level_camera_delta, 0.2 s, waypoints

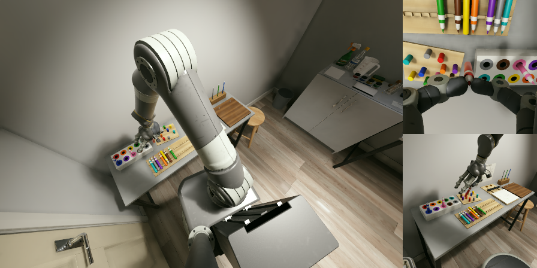R -313 749 434, -17 98 10, -78 -7 -62, 3, tips 0 -15 158, 30 106 172, 0 11 161, -30 96 175. Base. Camera 1703, 0 85 53, 100 0 0

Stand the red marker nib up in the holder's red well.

R452482487499500499497t500506497i500502499m500491496r500499501 B500500500
